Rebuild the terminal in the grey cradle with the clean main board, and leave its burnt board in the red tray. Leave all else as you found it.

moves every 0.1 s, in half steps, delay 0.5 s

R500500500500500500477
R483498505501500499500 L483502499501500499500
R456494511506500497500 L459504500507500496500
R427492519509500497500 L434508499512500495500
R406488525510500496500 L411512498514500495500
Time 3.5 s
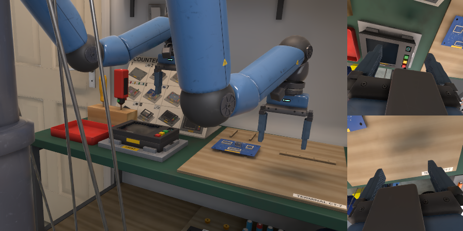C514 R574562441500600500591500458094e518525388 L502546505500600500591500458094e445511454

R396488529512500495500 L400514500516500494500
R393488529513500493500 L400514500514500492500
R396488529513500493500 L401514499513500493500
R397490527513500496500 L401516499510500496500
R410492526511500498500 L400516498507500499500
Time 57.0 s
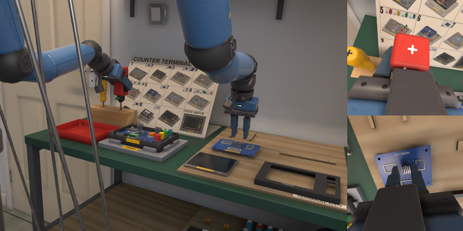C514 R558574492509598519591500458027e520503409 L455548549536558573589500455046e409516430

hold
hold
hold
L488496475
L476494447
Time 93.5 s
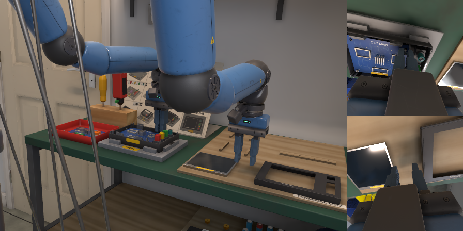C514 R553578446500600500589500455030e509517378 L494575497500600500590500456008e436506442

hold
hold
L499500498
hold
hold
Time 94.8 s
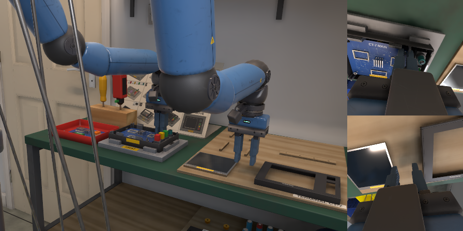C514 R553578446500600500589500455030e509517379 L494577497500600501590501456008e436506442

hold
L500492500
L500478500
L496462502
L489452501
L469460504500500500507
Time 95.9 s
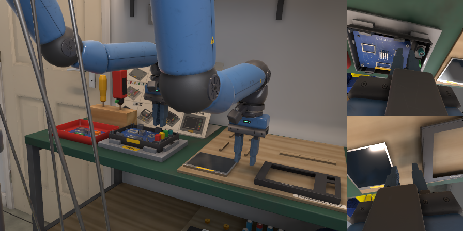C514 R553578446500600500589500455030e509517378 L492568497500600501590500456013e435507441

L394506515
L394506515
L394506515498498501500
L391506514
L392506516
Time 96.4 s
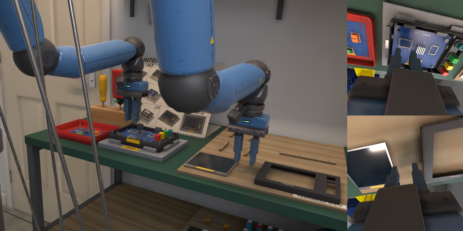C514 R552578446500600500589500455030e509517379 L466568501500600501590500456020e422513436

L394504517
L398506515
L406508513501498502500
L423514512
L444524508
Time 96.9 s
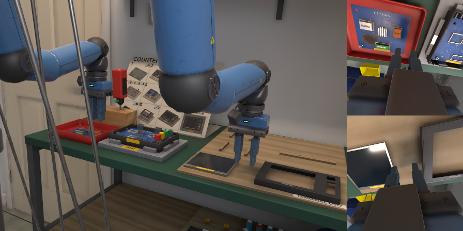C514 R553578446500600500589500455030e509517378 L437569505500600500590499457020e410516430

L463534507
L480540505
L490532503
L496514500
hold
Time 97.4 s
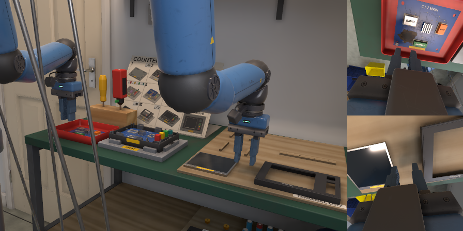C514 R553578446500600500589500455030e509517378 L412572508500600500591500458020e404517429

hold
L502508499
L502518499
L500518500502502499500
L500512500
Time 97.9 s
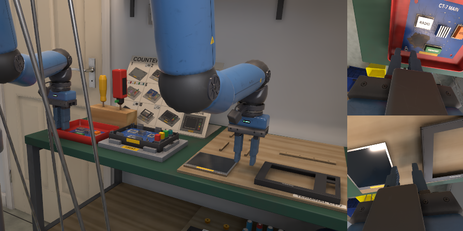C514 R553578446500600500589500455030e509517378 L408580509500600500590500457020e403517429

L500506500500500500500
hold
hold
L499498498500500500480
hold
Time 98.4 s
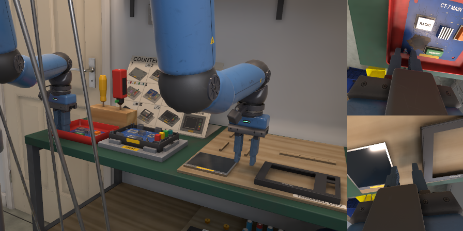C514 R553578446500600500589500455030e509517378 L408583509500600501590500457020e403517429

hold
L500500500
hold
hold
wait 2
L500486500
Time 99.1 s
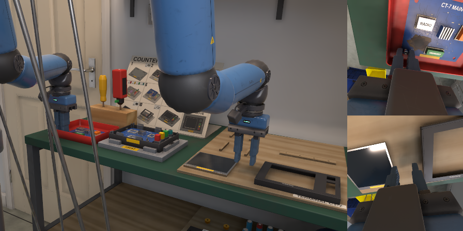C514 R553578446500600500589500455030e509517378 L408583509500600500590500457008e403517429

L502468499
L509444500
L521430501
L549440500
L578458499
L597476501500502500500
L606490503
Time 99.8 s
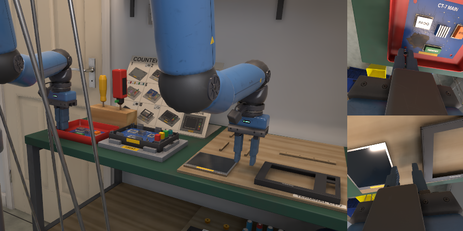C514 R553578446500600500589500455030e509517378 L408579509500600500590500457008e403517429

L610498501
L610496501
L610496501
L607496500499502498500
L598500500
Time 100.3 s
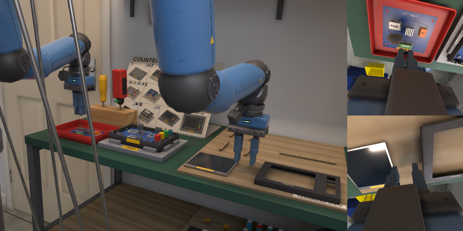C514 R553578446500600500589500455030e509517378 L427566509499600501590501456008e407516431

L585506500
L556522501
L530536501
L511536499
L502526499
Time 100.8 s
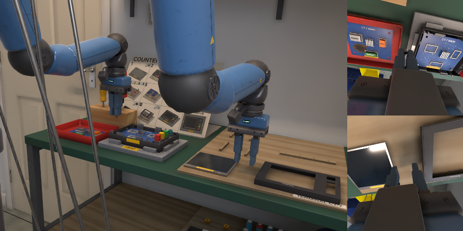C514 R553578446500600500589500455030e509517379 L457566509499600500590501456008e417513439

L497514499
hold
hold
L500500500
hold
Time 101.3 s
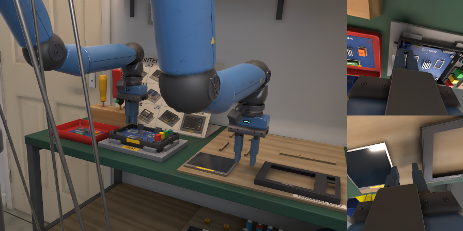C514 R553578446500600500589500455030e509517378 L468573509500600500590500455008e424510443

L502500499
L502502499500502500500
L502506499
L502506499
L500506500
L500508500
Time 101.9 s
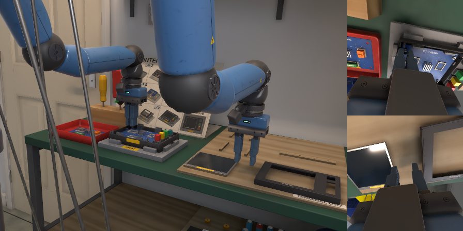C514 R553578446500600500589500455030e509517378 L468574509500600500590500455008e424510443

L499508498
L499506498
hold
hold
L500502500500500500510
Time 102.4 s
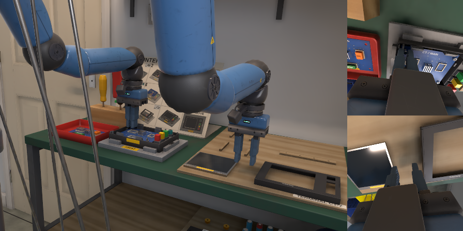C514 R553578446500600500589500455030e509517378 L468576509500600500589500455008e424510443

L500502500500500500505
hold
hold
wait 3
L500500500
L502496499
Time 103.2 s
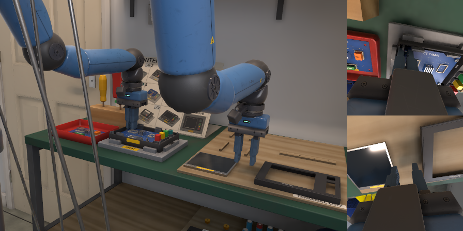C514 R553578446500600500589500455030e509517378 L468577509500600500589500455008e424510443

L502482499
L502466499
L499452498
L497446499
L493452499
L487460502502500499540
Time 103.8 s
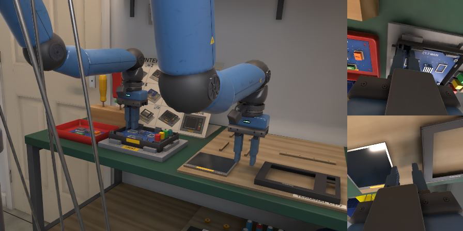C514 R553578446500600500589500455030e509517378 L468576509500600500589500455013e424510443

L479474504511500495540
L474484502520500490540
L472490503527500487540
L471488505532500484540
L469488504536500482540
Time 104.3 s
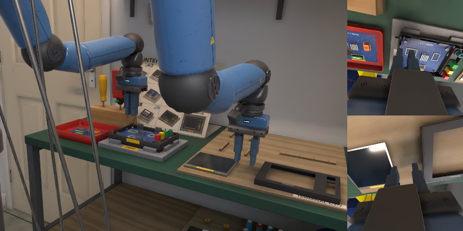C514 R553578446500600500589500455030e509517379 L467564509500600501589500455013e424510442

L467488505536500482533
L468488507534500483500
L469488509534500483500
L473488513536498482500
L478490518536500482500
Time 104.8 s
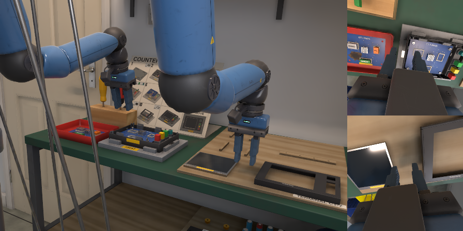C514 R553578446500600500589500455030e509517379 L460559510512596524589500455044e415516431

L480492523534500483500
L481492534532500484500
L482496558527500487500
L486502579521500489500
L495504579516500492500
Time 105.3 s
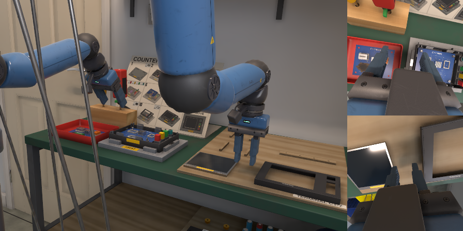C514 R553578446500600500589500455030e509517378 L452556513527580553589500455070e403519412

L501504564511498495500
L503502537
L501500511502500499500
hold
hold
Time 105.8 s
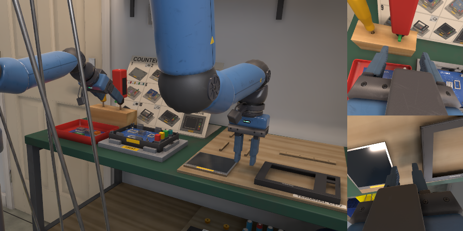C514 R553578446500600500589500455030e509517378 L448555528536560571589500455070e402519409

hold
hold
hold
L503500501
L502500499
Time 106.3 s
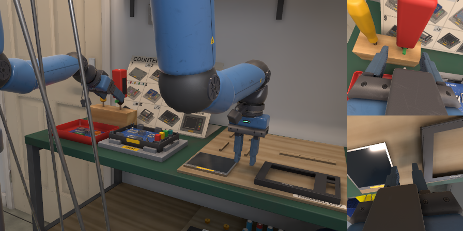C514 R553578446500600500589500455030e509517379 L448556534537557573589500455070e404519415

hold
hold
hold
L497522499500498500460
L497540499500496500460
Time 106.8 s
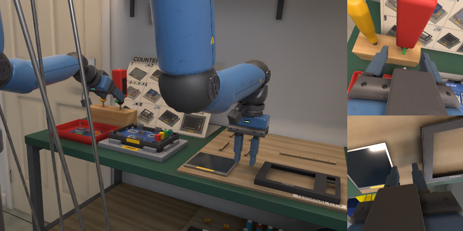C514 R553578446500600500589500455030e509517378 L448556535537557573589500455070e404519415

L502532504500498500460
L505516511
L504506509500500500460
L501502502500500500468
hold
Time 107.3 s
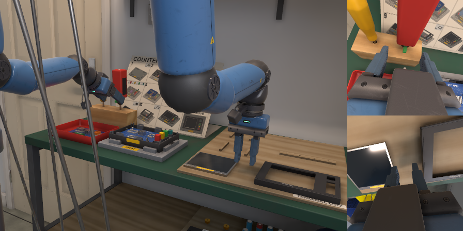C514 R553578446500600500589500455030e509517378 L448559534536557574590500456070e404519415

L500498500500500500478
L500498500
hold
hold
hold
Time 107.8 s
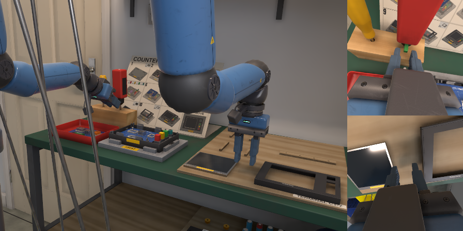C514 R553578446500600500589500455030e509517378 L448563536536557574590500457018e404519417

L501500506
L504498512
L504500513
L505500515
L504500512
L502500504501498502540
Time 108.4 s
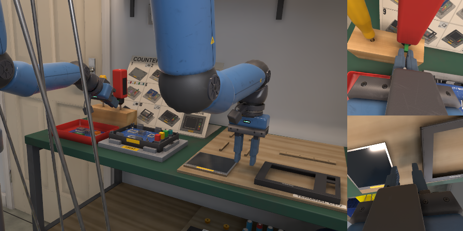C514 R553578446500600500589500455030e509517378 L449563536536557574590500456007e404519417

L498500501501498502540
L499500503500500500540
L499500503500500500540
L500500500500500500540
L499500498500500500538
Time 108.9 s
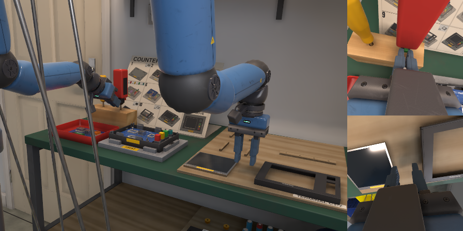C514 R553578446500600500589500455030e509517378 L450562538536557574590500456007e405518419

hold
hold
hold
hold
hold
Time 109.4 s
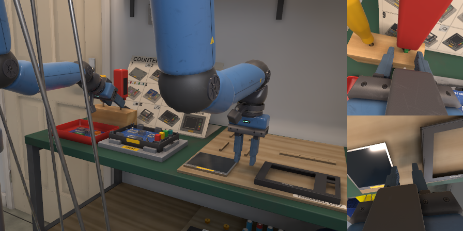C514 R553578446500600500589500455030e509517379 L450563539536557574590500457047e405518420

hold
L508484512
L514468524
L517458534
L517456534
L516458532
L513466527
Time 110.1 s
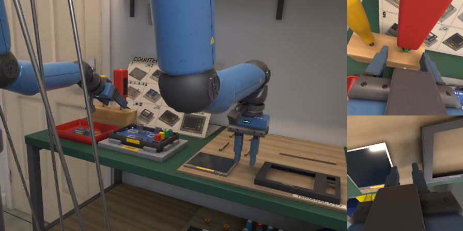C514 R553578446500600500589500455030e509517378 L450562539535557574590500457070e405518420

L509480513
hold
L500500500
hold
hold
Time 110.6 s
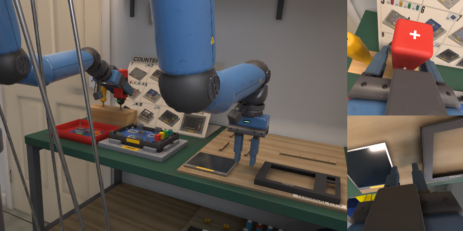C514 R553578446500600500589500455030e509517378 L454551548535557574590500457070e408517428

L499500503
L500500504500502500460
L499498503500502500460
L498498501500500500460
L500498500500500500460
L500500500500500500460
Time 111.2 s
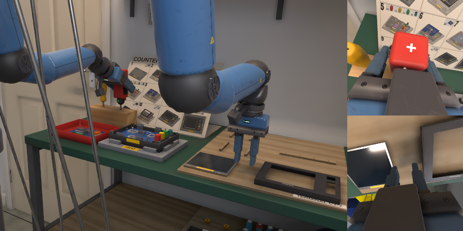C514 R553578446500600500589500455030e509517378 L455550549535557574590500457070e409516430

L500500500500500500490
L500500500500500500490
L500500500500500500490
hold
hold
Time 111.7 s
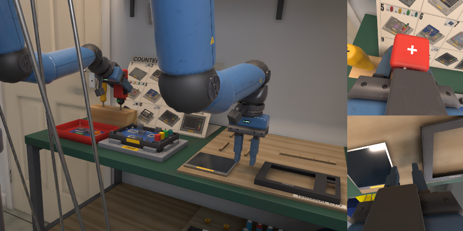C514 R553578446500600500589500455030e509517378 L455550550536557574590500456046e409516430

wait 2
L500482500
L500462500
L502438499503500501500
L501422497
L500416496503500501500
L503420492
L512438474502502499500
L518458451502504499500
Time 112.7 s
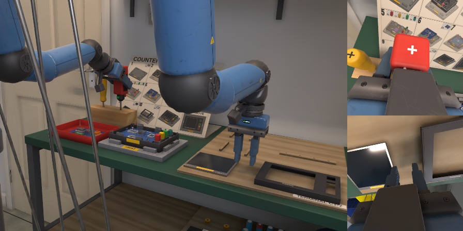C514 R553578446500600500589500455030e509517378 L455545550536558574590500456046e409516430

L527484424502506499500
L535500404500508500500
L540508397500508500500
L544514404500508500500
L543522429500506500500
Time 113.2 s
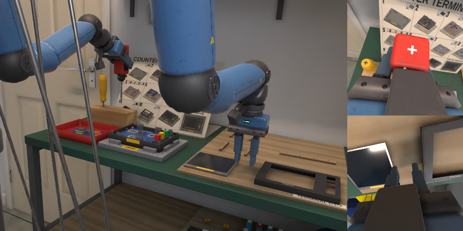C514 R553578446500600500589500455030e509517379 L457526545536556574589501455046e410516431

L539530456
L528540479
L516542492
L504532496
L500518496
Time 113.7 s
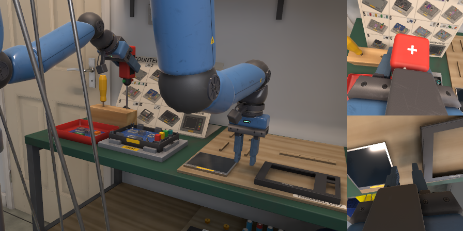C514 R553578446500600500589500455030e509517379 L467527521541556572586502450046e405519414

L498510496
L499508498
hold
hold
hold
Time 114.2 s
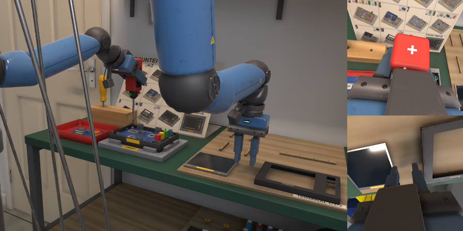C514 R553578446500600500589500455030e509517379 L472537517541556572586502449046e403519410

hold
hold
L498496496
hold
hold
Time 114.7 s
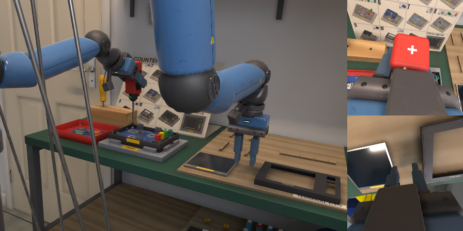C514 R553578446500600500589500455030e509517378 L472539516541556571586502449046e402519410

hold
L500502500
L499508498
L499510498
L499510498
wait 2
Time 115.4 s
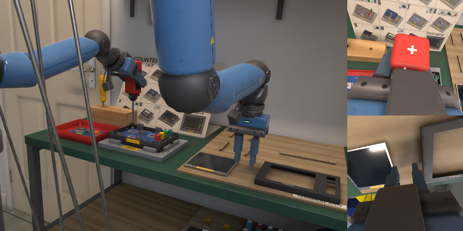C514 R553578446500600500589500455030e509517378 L472538516541556571586502449046e402519410

hold
L499508498
L499518498
L499520498
hold
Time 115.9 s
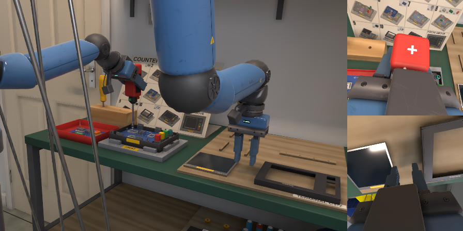C514 R553578446500600500589500455030e509517378 L472541516541556571586501449046e402519409

hold
hold
hold
hold
hold
hold
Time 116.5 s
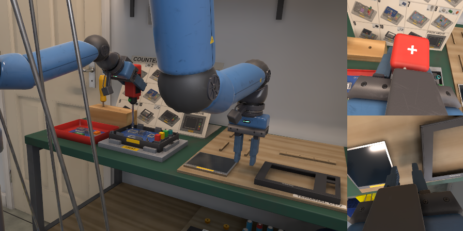C514 R552578445500600500589500455030e509517378 L472541516542555572586502449046e402519409

hold
hold
hold
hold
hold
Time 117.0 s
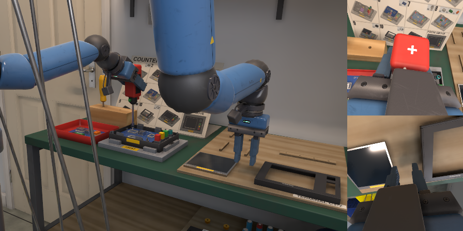C514 R552578446500600500589500455030e509517379 L472541516542556572586502449046e402519409

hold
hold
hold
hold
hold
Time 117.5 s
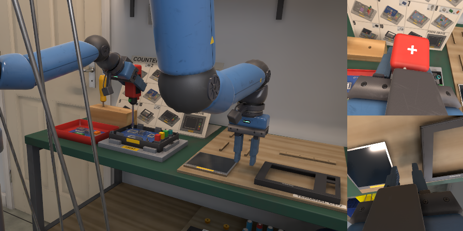C514 R553578446500600500589500455030e509517378 L472542516542556572586502449046e402519409

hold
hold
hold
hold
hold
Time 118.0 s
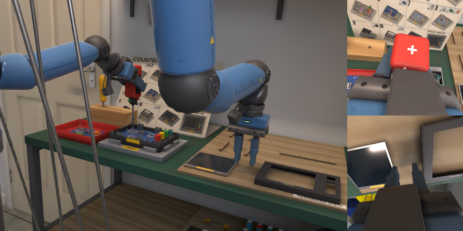C514 R553578446500600500589500455030e509517378 L472542516541556572586502449046e402519409

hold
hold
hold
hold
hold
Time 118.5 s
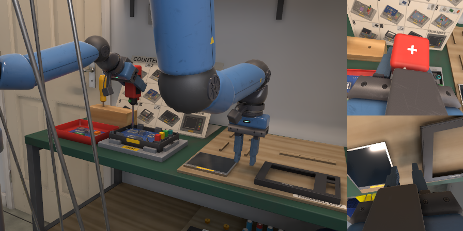C514 R553578446500600500589500455030e509517378 L472542516541556572586502449046e402519409

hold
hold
L502506499
L502500499
L502498499498500501500
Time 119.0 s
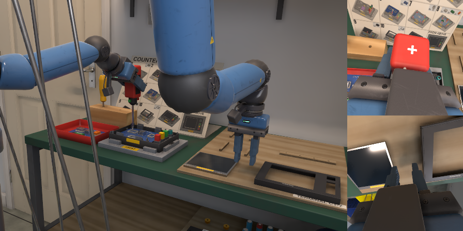C514 R552578446500600500589500455030e509517379 L471542516541556572587501451046e402519409

L500496500500494500500
L498494501500492500500
L497490499500490500500
L501480497500498500500
R500500500 L507472496500506500500
L525474488500510500500
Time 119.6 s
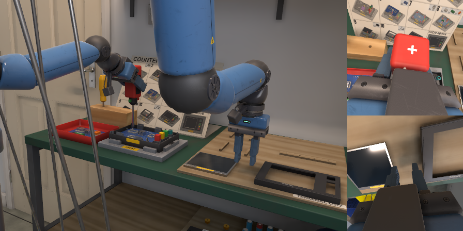C514 R553578446500600500589500455030e509517378 L472542516540556573587501451046e402519409

L546480475500512500500
L567488464
L581496457
L583498456
L572500462
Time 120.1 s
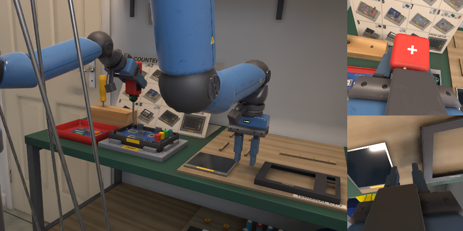C514 R553578446500600500589500455030e509517379 L472538516538556573589501454046e402519410

L550508475
L526514485
L510514493
L501512497
L497510499
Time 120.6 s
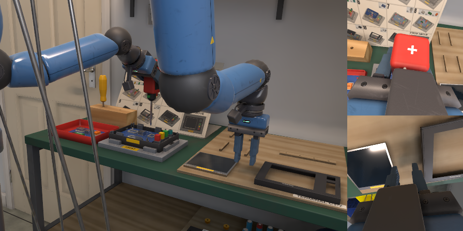C514 R553578446500600500589500455030e509517379 L490536507541556572586501449046e407519414

L499510498
hold
L500500500
hold
hold
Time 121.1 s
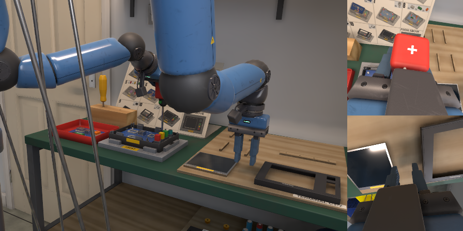C514 R553578446500600500589500455030e509517379 L498539503541556571586501449046e409518415

hold
hold
hold
L499500498
hold
hold
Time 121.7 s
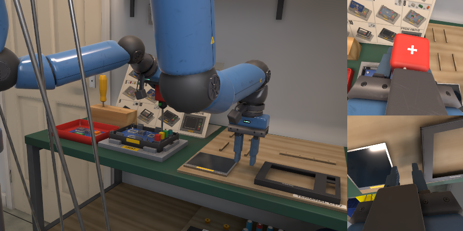C514 R553578446500600500589500455030e509517379 L498541503541556572586501449046e409518415

L500512500
L500520500
L499522498
hold
hold
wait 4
